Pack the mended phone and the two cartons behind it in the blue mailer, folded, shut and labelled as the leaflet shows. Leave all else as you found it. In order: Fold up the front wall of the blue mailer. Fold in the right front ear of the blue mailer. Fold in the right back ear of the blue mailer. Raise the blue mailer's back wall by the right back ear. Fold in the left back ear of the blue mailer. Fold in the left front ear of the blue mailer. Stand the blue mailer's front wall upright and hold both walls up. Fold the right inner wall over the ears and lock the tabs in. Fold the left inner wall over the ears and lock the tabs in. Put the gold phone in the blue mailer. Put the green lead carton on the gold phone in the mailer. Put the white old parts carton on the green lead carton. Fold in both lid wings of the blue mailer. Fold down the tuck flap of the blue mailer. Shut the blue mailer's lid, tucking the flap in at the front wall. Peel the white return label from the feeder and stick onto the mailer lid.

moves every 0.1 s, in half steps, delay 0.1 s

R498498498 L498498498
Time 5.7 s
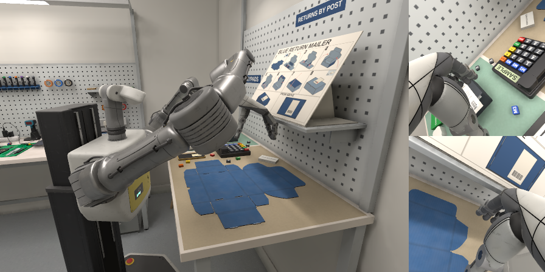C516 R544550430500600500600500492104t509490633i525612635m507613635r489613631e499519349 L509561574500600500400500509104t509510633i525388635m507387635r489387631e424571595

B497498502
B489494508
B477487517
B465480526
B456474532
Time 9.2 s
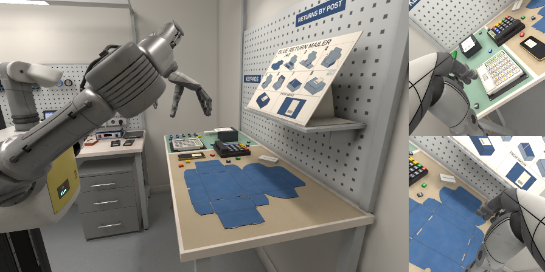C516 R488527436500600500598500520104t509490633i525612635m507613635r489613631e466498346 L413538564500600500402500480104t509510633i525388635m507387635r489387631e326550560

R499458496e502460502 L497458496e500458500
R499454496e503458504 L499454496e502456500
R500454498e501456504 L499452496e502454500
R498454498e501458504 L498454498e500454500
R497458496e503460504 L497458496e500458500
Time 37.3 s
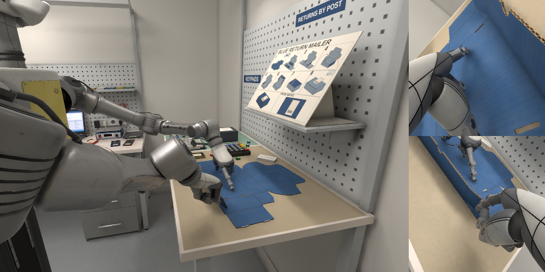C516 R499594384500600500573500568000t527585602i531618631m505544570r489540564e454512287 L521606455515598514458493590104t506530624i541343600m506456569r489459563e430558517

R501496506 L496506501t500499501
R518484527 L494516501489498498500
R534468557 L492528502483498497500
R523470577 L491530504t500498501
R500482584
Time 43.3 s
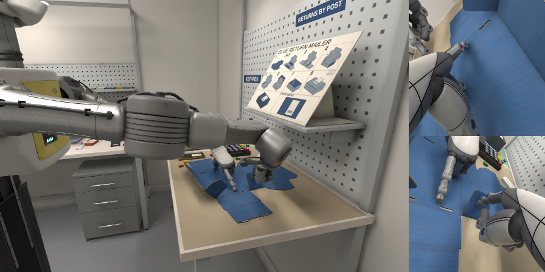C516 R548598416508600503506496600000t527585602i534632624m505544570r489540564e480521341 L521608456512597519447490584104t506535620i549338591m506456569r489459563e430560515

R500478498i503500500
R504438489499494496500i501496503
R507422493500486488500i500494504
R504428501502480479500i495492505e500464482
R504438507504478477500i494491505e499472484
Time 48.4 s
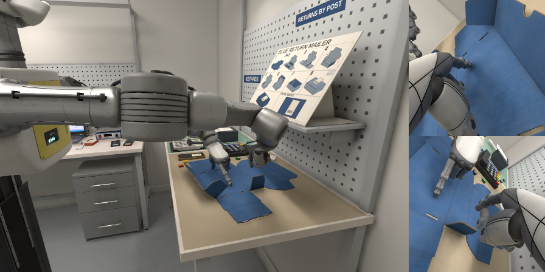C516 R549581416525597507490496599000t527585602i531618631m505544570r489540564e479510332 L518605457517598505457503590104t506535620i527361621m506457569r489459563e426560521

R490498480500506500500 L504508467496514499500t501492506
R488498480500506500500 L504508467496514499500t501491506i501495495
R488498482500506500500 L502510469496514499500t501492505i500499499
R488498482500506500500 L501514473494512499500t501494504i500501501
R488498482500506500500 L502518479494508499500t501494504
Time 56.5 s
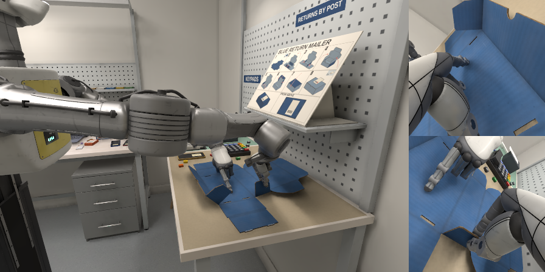C516 R551590417535593510478498598000t517541634i518554635m507547570r489545562e478516330 L520606447517598506471499596104t506535620i527355616m506457569r489459563e432558514

R455494489511500471500t503529487r500502499e484456440
R464500491508500478500t503529487m500501499e489466463
R468504492507498482500t503529487e489496463
R462510493509496482500t503529487e477556443 Le498514490
R451516491511498475500t503529487e456630423
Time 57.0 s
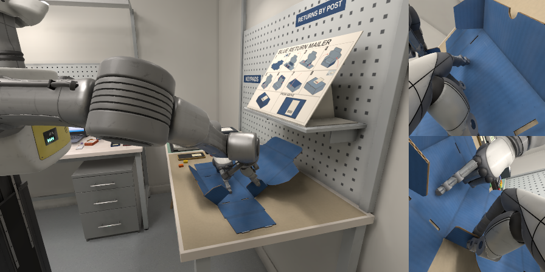C516 R543588415556581516477496597000t517541634i518554635m507549567r489547560e474513317 L520606447517598506472499596104t506534621i528355616m506457569r489459563e433558514

R448524486512500469500t503529487
R452532483513500465500t503529487
R460538485511500465500t503529487
R476534491508500478500t503529487
R491530496t503529487
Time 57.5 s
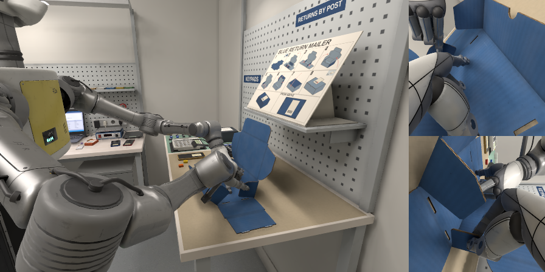C516 R532592412576561523475494597000t517541634i518554635m507549567r489547560e457549303 L520606447517598506472499596104t506534621i528355616m506457569r489459563e432558513

R500526498t503529487
R504526497t503528487
R506524499t503528487
R506522499498502502500t503529486
Rt503529487
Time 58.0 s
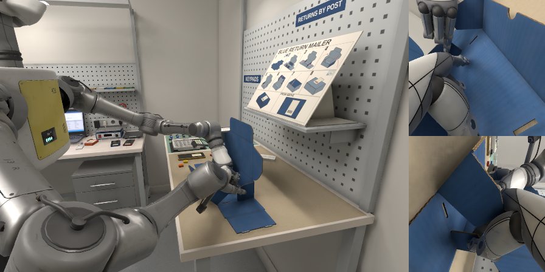C516 R531594412577558524475493597000t517542634i518554635m507549567r489547560e456551303 L519606447517598506472499596104t506534621i527355616m506457569r489459563e433558513

Rt503529487
Rt503529487 L500528500t500498501i499507506
R506524499t503529487 L498516500498496502500t500500501i500502502
R506526499t503529487 L498498500496498501500t500499500i500500501
Rt503529487 L500474500496496501500
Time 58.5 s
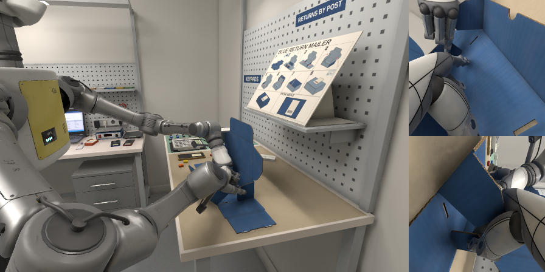C516 R531595412577558524475493597000t517542634i518554635m507549567r489547560e456552303 L519605447517598505472500596104t506534621i527356617m506457569r489459563e432558514

R506524499t503529487 L503450495494492501500
Rt503529487 L507426495493488505500t501494504i497507505m500499503r500499502
Rt503529487 L513418493492486512500t502486509i493518513m501499506r500499505
Rt503529487 L527426495490486520500t502483509i492521513m501498508r500499505
Rt503529487 L542442494489490529500t502486507i494520510r500498505
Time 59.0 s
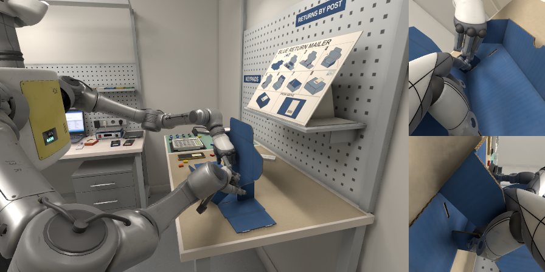C516 R531595412577558524475493597000t517542634i518554635m507549567r489547560e456552303 L522588445509600500463503593091t507521629i520373628m507455575r489458568e437550513

Rt503529487 L548462497491496534500t501491504i497513505m500498504
Rt503529487 L539476502492498530500t501495502
Rt503529487 L504484520497498505500r500499501
Rt503528487 L465492540506500478500
Rt503528487 L439496555509500466500r500500501e429534604
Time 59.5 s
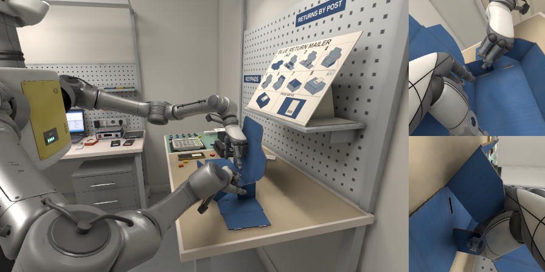C516 R532595412577558524475493597000t517543633i518555636m507549567r489547560e456552303 L526582448498600497460502592074t509512632i517390635m507453579r489456571e441544511

Rt503528487 L437498561506498466500i499496499m500500501
Rt503528487 L448504576495496476500t500499501i499497499
Rt503528487 L459510594485494487500
Rt503528487 L468512608478494494500
Rt503528487 L474512615473492499500
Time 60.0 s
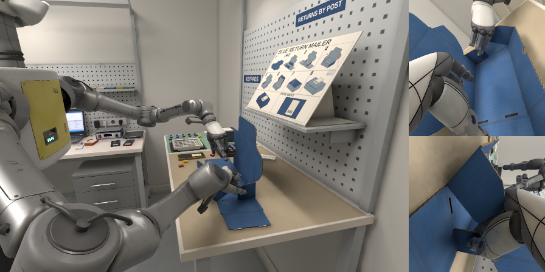C516 R532595412577558524475493597000t517543633i518555636m507549567r489547560e456552303 L514583470518598492458515589074t509511633i516387634m507453580r489457572e419551534

Rt503528487 L478512614470492502500
Rt503528487 L479514610472492502500
Rt503528487 L481512598476492501500
Rt503528487 L483510579480494502500
Rt503528487 L490504543488498500500
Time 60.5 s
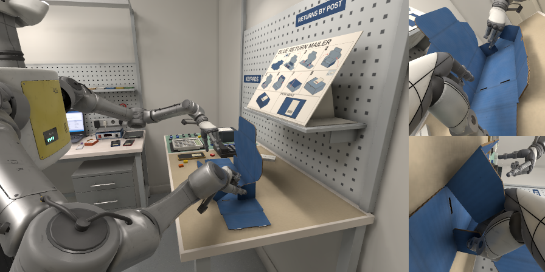C516 R532595412578558524475493597000t517543633i518555636m507549567r489547560e456552303 L508585495519594470452535580074t509511633i516387634m507453580r489457572e404555543

Rt503528487 L496502513496500501500
Rt503528487 L502500498
Rt503528487
Rt503528487 Lt500499500
Rt503528487 Lt501491503i502492497m500499509r500500502
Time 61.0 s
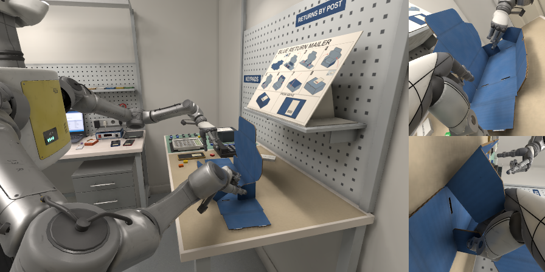C516 R532595412578558524475493597000t517543633i518555636m507549567r489547560e456552303 L508585497518593468452537580074t509510633i516387634m507453580r489457572e403555544

Rt503528487 Lt507452504i505478489m498485537r499499520
Rt503528487 Lt514417491i510463476m497437554r496468553
Rt503528487 Lt518405469i510467475m498391522r493411546
Rt503528487 Li507482484m500407492r493393507
Rt503528487 Lr496426478
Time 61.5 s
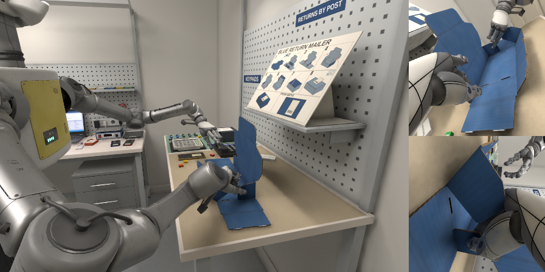C516 R532595412578558524475493597000t517543633i518555636m507549567r489547560e456552303 L508585497518593468452537580042t527408613i528349610m504351625r482372626e403555544

Rt503528487 Li501498498
Rt503528487 Lt500499498i501500500m501511508r500497497
Rt503528487 Lt500503500i502511510m501564520r502534520
Lt498510498i503523517m501607489r506591513
Rt505527487 Lt498513497i502527517m501592443r508606465
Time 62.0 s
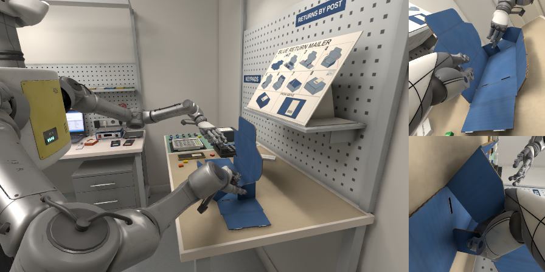C516 R532595412578558524475493597000t517543633i518555636m507549567r489547560e456552303 L508585497518593468452537580000t529403605i531362621m505414633r484392630e403555544

Ri506470484 Lt499510498i501516509m501544440r505567436
Lt499506500i500510504r502519451
Lt500503500
Lr500499493
Rt505526487 Lr500499496
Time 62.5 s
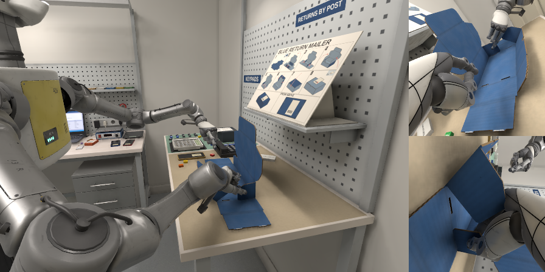C516 R532595412578558524475493597000t517543633i518555636m507549567r489547560e456552303 L508585497518593468452537580000t527413602i531382631m506457576r489459565e403555544

Lt498509510i497501501m500500498
Lt494525524i492502503m501499500r500500501
Ri506471484 Lt487562533i489505503m501497503r500499504
Lt485578522i490506502m501498503r500498506
Lt489561507i493504501m500497504r500498506
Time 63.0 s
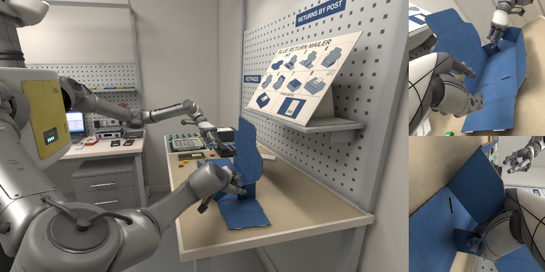C516 R532595412577558524475493597000t517543633i518555635m507549567r489547560e456552303 L508585497518593468452537580035t515472636i520386634m507455578r489458568e403555544

Lt494537497
Lr500499502
Rt505525487 Lt499508498
hold
Rt505526488 Lt500499500i500505501
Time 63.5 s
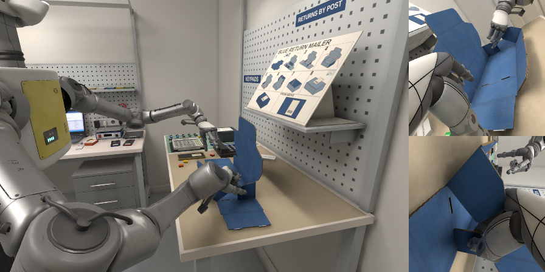C516 R532595412577558524475493597000t517543632i518555635m507549567r489547560e456552303 L508585497518593468452537580073t509509633i516388634m506453580r489457572e403555544

L507498496497492505500t501495500i500509501
Ri506470484 L519496492490480512500t501494501i500508501
L526496489487474517500t501495500i500506500
L528496488487472517500t501495500i500505500
Rt503528488 L529498490487472519500i500505500
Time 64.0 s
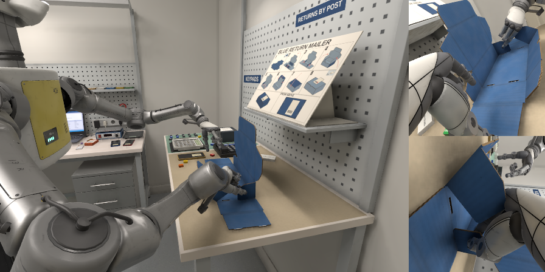C516 R532595412577558524475493597000t517543633i518555635m507549567r489547560e456552303 L512585496514592463436537568059t510501634i516400635m506453580r489457572e405555542

Rt503528488 L529498490487472517500t501495500i500505500
Rt503527488i506469484 L529496490487472517500t501495500i500505500
Rt503527488 L528496488485472517500t501495500i500505500e515494493
Rt503527488 L529496490485474517500t501495500i500505500
Rt503527487 L527496491487474517500t501495500i500505500
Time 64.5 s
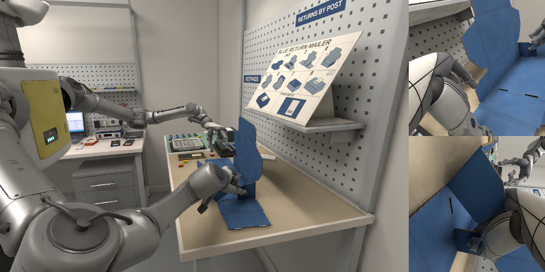C516 R532595412577558524475493597000t517543633i518555636m507549567r489547560e456552303 L520584493509588454415531543046t511493634i516409635m506453580r489457572e409554541

Rt503527487 L527496491487472517500t501495500i500505500
Rt503528487 L526496489487472517500t501495500i500505500
Rt503527487 L526498489487472517500t501496500i500505500
Rt503527487 L527498491487472517500t501496500i500505500
Rt503527487 L527498491487472517500i500505500
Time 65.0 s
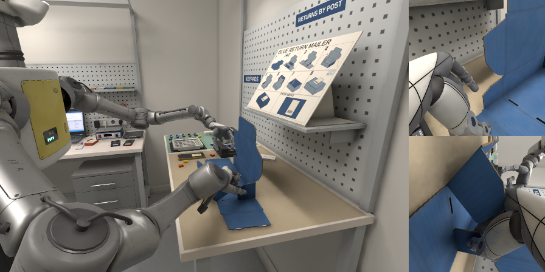C516 R532595412577558524475493597000t517543633i518555636m507549567r489547560e456552303 L527583491508584446404521519036t513487634i516416635m506453580r489457572e412554538

Rt503527487 L527496491487472517500t501497500i500505500
Rt503527487 L528498488487472517500i500505500
Rt503527487 L526502487487472517500t501497500i500505500
Rt503527487 L525510483489474516500t501497500i500505500
Rt503527487 L524518477489478514500t501496500i500505500
